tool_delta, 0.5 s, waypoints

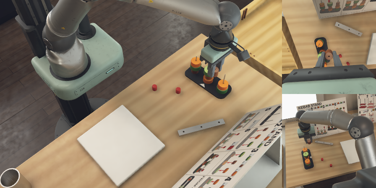R 182 813 658, -1 100 0, -76 0 -65, 25. Camera 1781, -5 81 58, 100 7 0

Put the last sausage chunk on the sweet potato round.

R512452497500500500497
